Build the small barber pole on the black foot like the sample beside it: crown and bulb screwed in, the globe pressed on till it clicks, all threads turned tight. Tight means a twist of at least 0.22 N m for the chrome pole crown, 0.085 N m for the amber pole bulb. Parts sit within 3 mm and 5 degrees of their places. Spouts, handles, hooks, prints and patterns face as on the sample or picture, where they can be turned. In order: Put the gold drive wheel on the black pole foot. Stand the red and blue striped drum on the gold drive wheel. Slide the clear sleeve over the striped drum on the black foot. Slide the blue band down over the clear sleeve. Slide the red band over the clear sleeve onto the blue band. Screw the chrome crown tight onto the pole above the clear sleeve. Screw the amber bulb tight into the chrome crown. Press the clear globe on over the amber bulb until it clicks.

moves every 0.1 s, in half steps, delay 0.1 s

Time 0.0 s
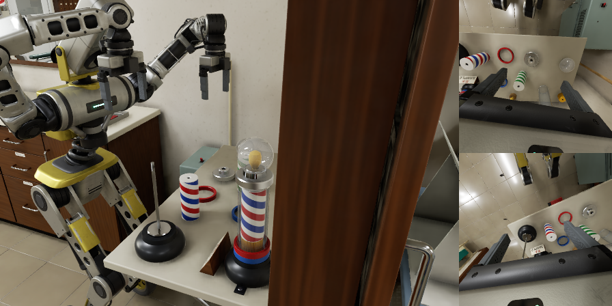C524 R432567475500600500555499584110e371525439 L490576531500600500555500584110e468533599

hold
R500496500 L500496500
R500484500e500482500 L500484500e500482500
R500466500e500464500 L500466500e500464500
R500454500e500456500 L500452500e500454500
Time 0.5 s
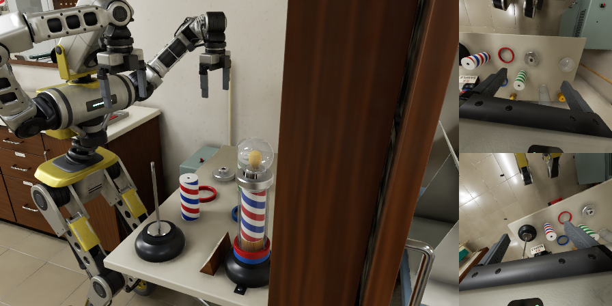C524 R432564475500600500555499584110e371524439 L490574531500600500554500584110e468532599

R500446500e501456502 L500446500e499456498
R500452500e501458502 L500452500e499458498
R500458500e500458500 L500458500e500460500
R500460500e500458500 L500460500e500458500
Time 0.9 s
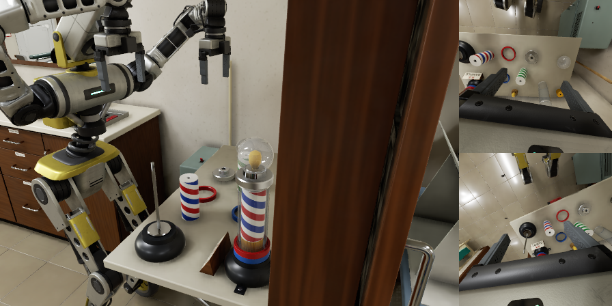C524 R432554475500600500555499584110e371514439 L490563531500600500554500584110e468522599

R500458500e500458500 L500458500e500458500
R500460500e500458500 L500460500e500458500
R500470500e499460498 L500470500e501460502
R500486500e500474496 L500486500e502474504
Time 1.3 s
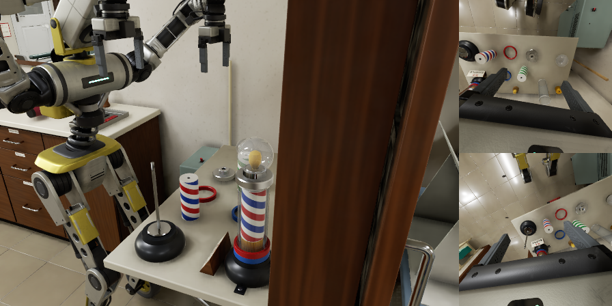C524 R432545475500600500555499584110e371505439 L490554531500600500555500584110e468513599

hold
R500500500
hold
hold
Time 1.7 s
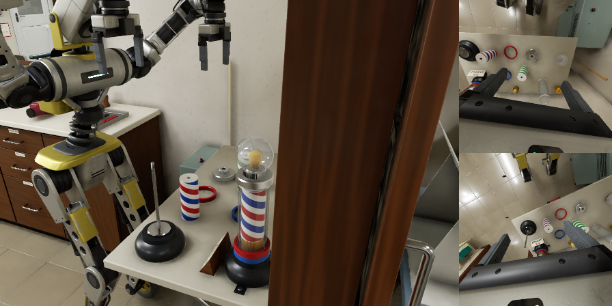C524 R432544475500600500555499584110e371502439 L490553531500600500554500584110e468510599

R505502484501518493500 L500498491492482497500
R512504467504540482500 L503498483481460494500e504516521
R518508448509562473500 L502498474470438495500e509528531
R523510439515578468500 L502496470462422499500e506528538
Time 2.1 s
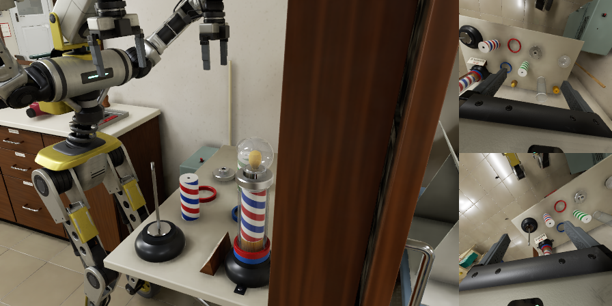C524 R434545471509600502570492571110e368503437 L490553529504600491537507593110e469511601

R525512435523586466500 L504496469458414506500e499524538
R524512436528588468500e443536464 L507494470456412511500e503528537
R523512439532588470500e452540464 L509496473455414518500
R522514442537586472500e457544464 L512500476456414525500
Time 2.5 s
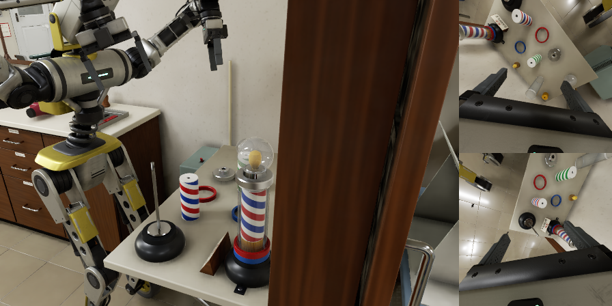C524 R439548457535594505593465513110e355508430 L491552522513593466475536590110e469517609

R518516443541584475500e459548467 L513502482457416531500e504532529
R515518445546582476500e461548473 L514504484457418535500
R514520448550582479500e466552473 L519508488458420542500
R510522450553580482500 L518510491459422543500e501530524
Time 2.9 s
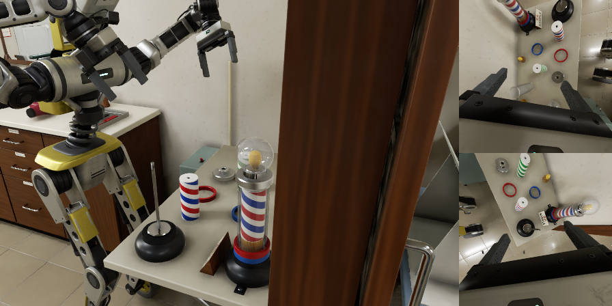C524 R443551445555583505572456446110e345518423 L494553518519583447422546543110e470523616

R508526451556578482500 L519518493461424547500e506538524
R507528456555574485500e471546483 L521522496462428549500
R505524466548562489500e479542486 L518520500468440543500
R502520474538546492500 L513518500477454534500
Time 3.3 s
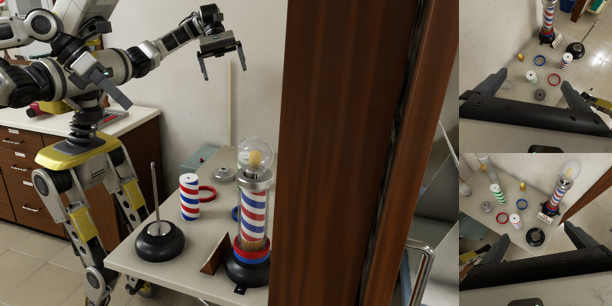C524 R444557435567574503524482405110e339528419 L498557517524573437403518484110e470530621

R501514484528530493500 L509512500485470523500
R500508491518518495500 L505510502489482514500
R501504497508510498500 L503504501495490507500
hold
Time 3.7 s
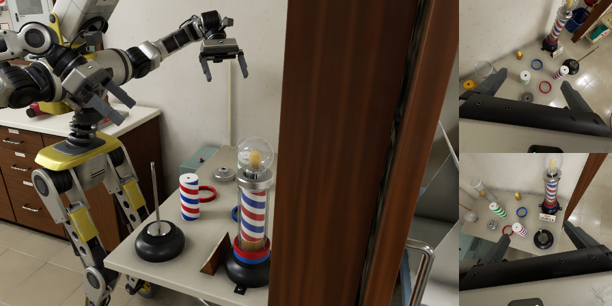C524 R445559432571571503504500400110e336533417 L500559517526570434407500463110e470533623

R500500500
hold
B501500499
B506500490
B516500474
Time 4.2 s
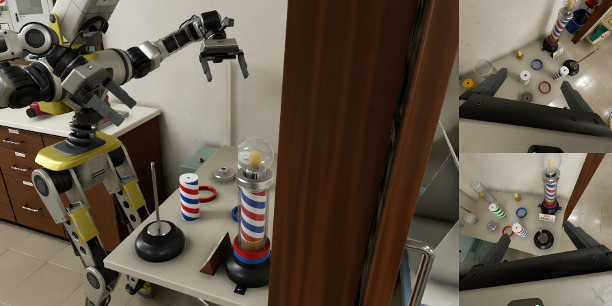C524 R444559432571570502503500400110e336533417 L500559517526570434407500463110e470533623

R500502496 L502502495 B527499456
B536498443
B539498438
L499500498 B538498440
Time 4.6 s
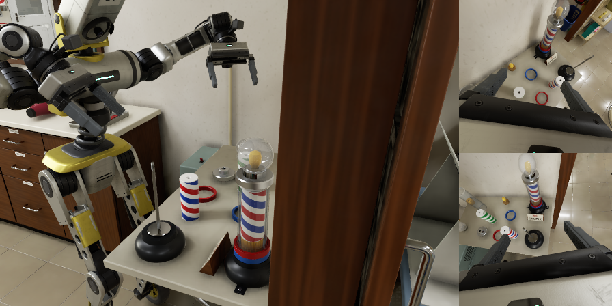C524 R439560415570570492489500401110e330534417 L506559492517570431403500476110e487533605

B532498449
B523499463
B511500481
L499498507
